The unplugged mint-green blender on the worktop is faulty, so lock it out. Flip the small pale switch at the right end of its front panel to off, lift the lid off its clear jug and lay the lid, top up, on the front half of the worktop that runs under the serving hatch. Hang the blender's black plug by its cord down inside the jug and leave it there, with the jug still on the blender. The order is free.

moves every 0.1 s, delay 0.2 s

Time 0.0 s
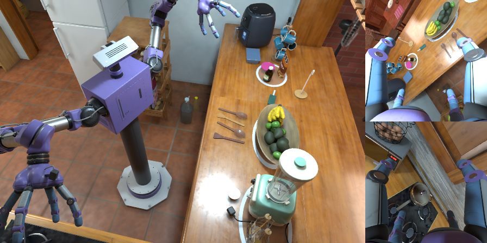C551 R393690306511550414401498486195t500390679i609500679m500609679r391500679 L552683578560579488474506404195t500610679i610500679m500390679r390500679

hold
Li503500499r497500499
Li513500495r487500495
Li523500489r477500489
Li529500483r471500483
Li523500484r477500484
Li514500489r486500489
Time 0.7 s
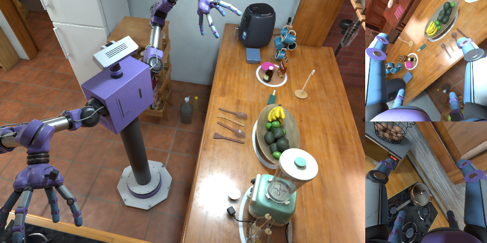C551 R393690306511550414401498486195t500390679i609500679m500609679r391500679 L552683578561579488474506404195t500610679i626500672m500390679r374500672

Li507500494r493500494
hold
hold
Ri503500499r497500499
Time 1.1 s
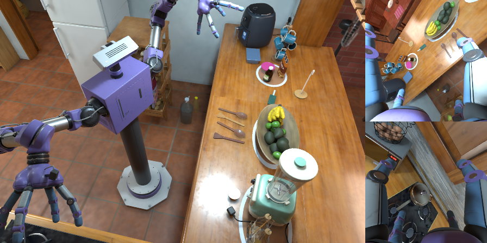C551 R393690306511550414401498486195t500390679i609500679m500609679r391500679 L552683578561579488474506404195t500610679i645500658m500390679r355500658

Ri513500494r487500494
Ri523500489r477500489
Ri526500486r474500486
Ri522500486r478500486
Ri515500488r485500488
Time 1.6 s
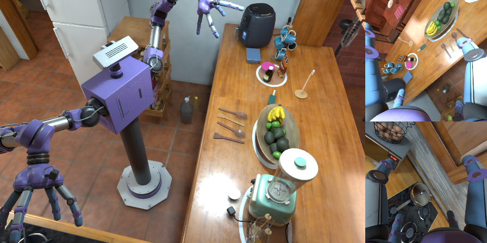C551 R393690306511550414401498486195t500390679i626500672m500609679r374500672 L552683578561579488474506404195t500610679i646500658m500390679r354500658

Ri509500492r491500492
hold
Rt500501500m500499500 Lt500499500m500501500
R507504500501498498500t500512500m500488500 L505501496498501501500t500488500m500512500
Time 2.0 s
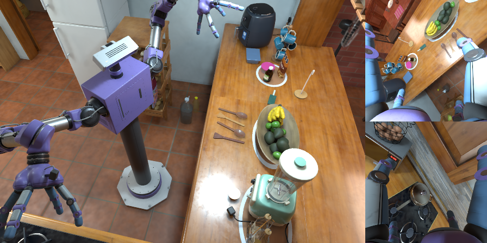C551 R393690306511550414401498486195t500390679i644500659m500609679r356500659 L552683578561579488474506404195t500610679i646500658m500390679r354500658

R517511501503496495500 L512503489494502501500t500488500m500512500
R528518502506493491500t500511500m500489500 L521506482490503502500t500489500m500511500
R537521503508490488500t500506499m500490499 L527509477487504503500t500494500m500504500
R540522503509489487500t500505500m500489500 L530509474485505504500t500499500m500501500
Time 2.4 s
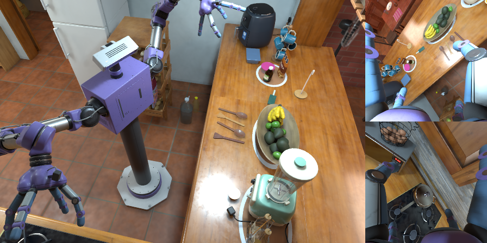C551 R398693306517552416402504482177t500402679i645500658m500598679r355500658 L555684575559579482472500404177t500598679i646500658m500401679r354500658

R540522503509490487500t500505500m500489500 L530509474485505503500t500494502i497500503m500519502r503500503
R540521504510490486500t500507500m500488500 L529509475485505503500t500500499i501500500m500503500r499500500
R539520504510490486500t500508500m500489500 L528509475484504503500t500496500i499500500m500508501r501500500
R538519504510490486500t500508500m500489500 L528510475484504503500t500502499i501500499m500493499r499500499
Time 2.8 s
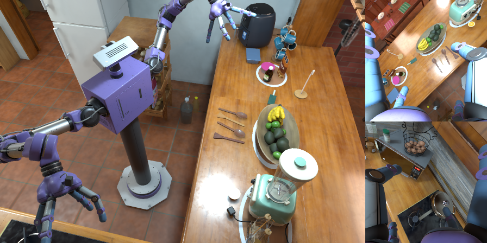C551 R416703308539557428408525470158t500408679i645500658m500586679r355500658 L568688563553576462466478409162t500593680i645500658m500411680r355500658

R537517505510490485500t500508500m500488500 L527509475484504503500i502500498m500495499r498500498
R537516506510490485500t500508500m500488500 L525509476485504503500i503500497
R537515505510491486500t500508500m500488500 L524508476485503503500i504500496
R536514506510491486500t500508500m500488500 L524508477484503503500
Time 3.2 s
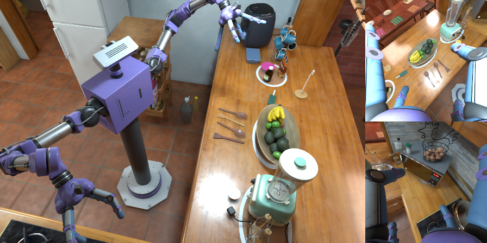C551 R433711311561556444421549464134t500419679i645500658m500572679r355500658 L579692552546567442463455419166t500594679i643500660m500408680r356500660

R535513506510491486500t500508500m500488500 L524508479484503502500
R534513506510492486500t500511500m500488500 L523508479484503502500
R534512506510492486500t500512500m500488500 L522507479484503503500
R533512506510492485500t500512500m500487500 L521507480484503503500
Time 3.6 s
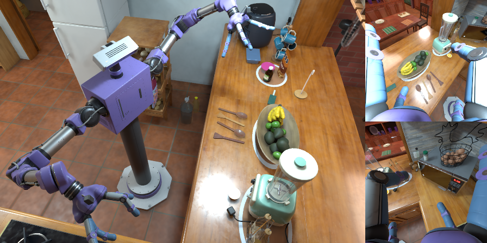C551 R449717314578549461438569464110t500429679i645500658m500558679r355500658 L589695542540554426462436433168t500594679i643500660m500407679r356500659

R533512505510492485500t500512500m500488500 L521507479484503503500
R532512506510493485500t500512500m500494500 L520507481484503502500
R533512505510493484500t500512500m500495500 L520506482485502502500
R533515505510494485500t500512500 L520506481484502503500
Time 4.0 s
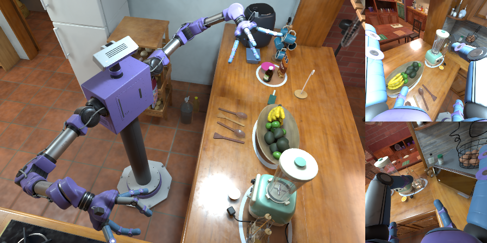C551 R464722317591536477459586469080t500444679i645500658m500544679r355500658 L598698533534537413463421452168t500594679i643500660m500407679r356500659

R532517506510494485500t500505498i500500501m500491497r500500501 L519506482484502503500
R531519506510495484500t500516493i497500503m500474488r503500503 L519507483484501503500
R529521506510497484500t500506498i499500501m500492497r501500501 L519508484484501504500
R527522506511498484500t500514496i494500505m500485494r506500505 L518508485485500504500
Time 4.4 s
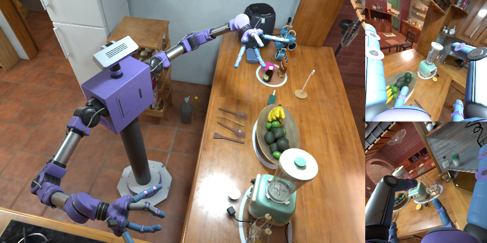C551 R478728320598517490482596481061t500456678i646500657m500537678r354500657 L606700524529517406465410473168t500594679i643500660m500407679r356500659

R527524506511499484500t500517494i492500506m500482491r508500506 L518509483484500504500
R524524505511500484500t500494504i503500498m500515506r497500498 L516509483484500504500
R521524505511502484500 L515510482484500504500
R520524505511503485500 L515511481485499504500
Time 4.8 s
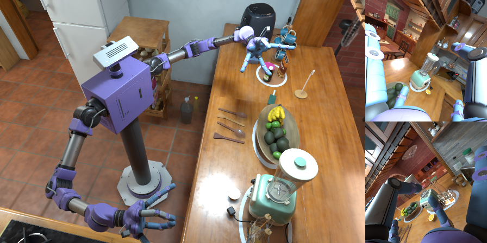C551 R490737323600494493506600497021t500475672i639500663m500516669r361500663 L613703517528496404471404495168t500594679i643500660m500407679r356500659

R517523506512504485500 L512511481485499504500
R515522505512504486500t500499500 L510511481484498504500
R514522504512505486500m500501500 L510512481484498505500
R512521504513506487500 L509511481485498505500
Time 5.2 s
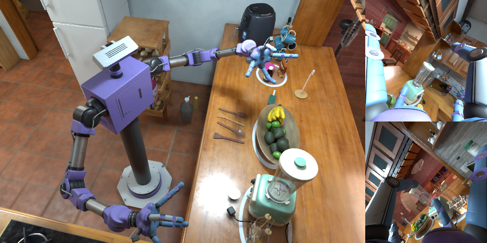C551 R498746325595474486528595513061t500459679i645500659m500540679r355500659 L619707509530476408477404517168t500594679i643500660m500407679r356500659

R511520504514507488500 L508510481485497505500
R510519504514507489500 L506510481485497506500
R509518504514508490500 L504510481486497506500
R509518504514508490500 L504511481486497507500
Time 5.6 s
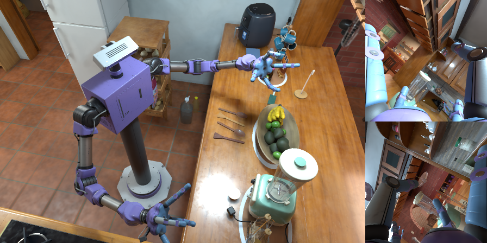C551 R503754326587461470547584528061t500459679i645500659m500541679r355500659 L623711502536459416483409538168t500594679i643500660m500407679r356500659

R508517504515508491500 L503510481486496508500
R508515503515508492500 L502509481487496508500
R508514503515507493500 L502509482487496508500
R509514503516507494500 L501508482488496509500
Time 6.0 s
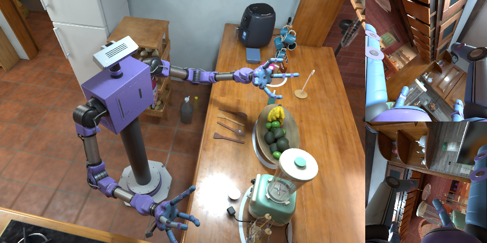C551 R506762327576457452562569538061t500459679i645500659m500541679r355500659 L625714494545447428491417556168t500594679i643500660m500407679r356500659

R509514503517507494500 L500507481488496510500
R510513503517507495500 L500506480488497510500
R510513502517507496500 L500506480489497511500
R511512503518506497500 L499504480490497512500
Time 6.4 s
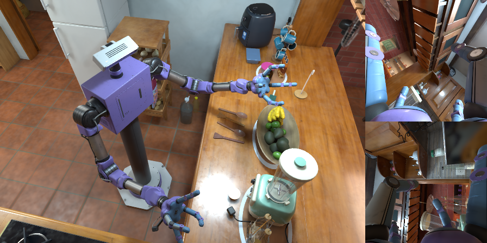C551 R509768327566464434573552545061t500459679i645500659m500541679r355500659 L626718486556442442498428570168t500594679i643500660m500407679r356500659

R512511503518505497500 L498503479491497513500
R513510503518505498500 L498504477492498514500
R513510503519504499500 L497504476493499514500
R514511505519503500500 L496502475493499514500
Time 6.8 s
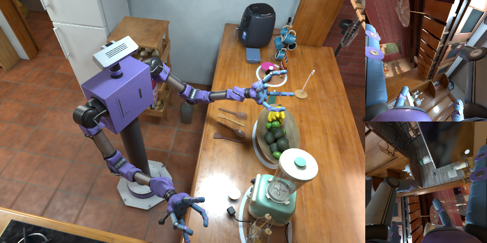C551 R514773328558480421579535550061t500459679i645500659m500541679r355500659 L626720477569445453507440580168t500594679i643500660m500407679r356500659

R515510505519503501500 L496501473494500515500
R516509505520502502500 L496500472496501516500
R516509507520502503500 L495500472497502516500
R515509508519501503500 L493499471498503515500
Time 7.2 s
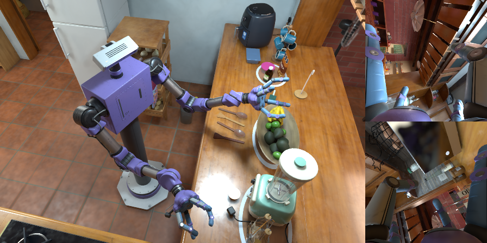C551 R520779330554504416582520554061t500459679i645500659m500541679r355500659 L625721466580457458518451585168t500594679i643500660m500407679r356500659

R516509510519501503500 L493498470498504515500
R516509511519501503500 L491498469499505516500
R517509512519500504500 L490498469500505516500
R516510514519500504500 L490497469501505515500
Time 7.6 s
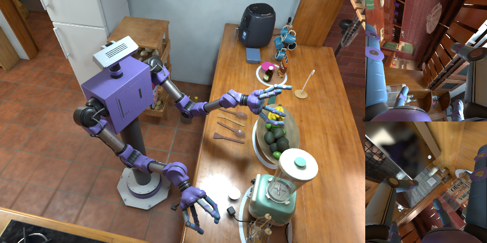C551 R527784334552529420583508556061t500459679i645500659m500541679r355500659 L622721454586475455533460586168t500594679i643500660m500407679r356500659

R516511516520501505500 L489497468501506515500
R517513517520501505500 L488497469501507516500
R518513518519500505500 L487497469502507515500
R518515519519500506500 L485497470502506515500
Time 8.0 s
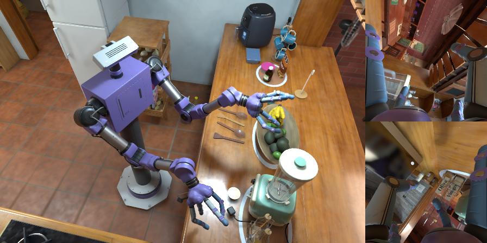C551 R534789341548554431583496555061t500459679i645500659m500541679r355500659 L617721440586495448548469582168t500594679i643500660m500407679r356500659

R518516520519501506500 L484497470502506515500
R518518519519501506500 L484497470503507515500
R519519519519501506500 L483497470503507515500
R518519519519502506500 L482497470503506515500
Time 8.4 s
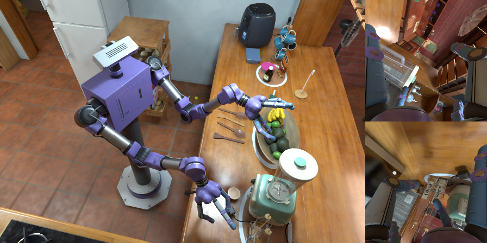C551 R541797350542574448585488552061t500459679i645500659m500541679r355500659 L611720426579515441561479576168t500594679i643500660m500407679r356500659

R517520520518502505500 L481498471504506515500
R515521519518502505500 L480498471504506515500
R514521519519503505500 L480498472504506515500
R511518516517503504500 L481499475504505513500
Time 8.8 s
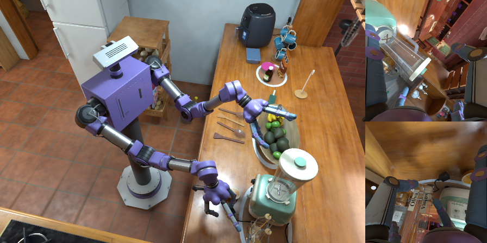C551 R549806359534589469587482545061t500459679i645500659m500541679r355500659 L602720413568534436571490570168t500594679i643500660m500407679r356500659

R507514512513503503500 L485499482503504510500
R504508508508502502500 L491499489502502507500
L496500495
hold
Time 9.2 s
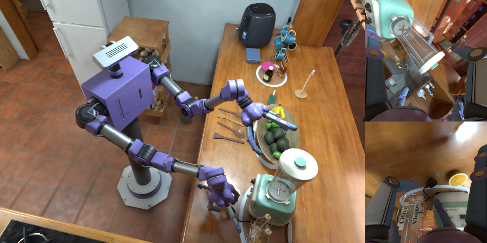C551 R553814366527595488591479536061t500459679i645500659m500541679r355500659 L595720403557549434576499565168t500594679i643500660m500407679r356500659

R500500500
hold
hold
L507502492t500498500i503500497r498500498
L514505483500499500500t500494500i502500498m500506501r499500499
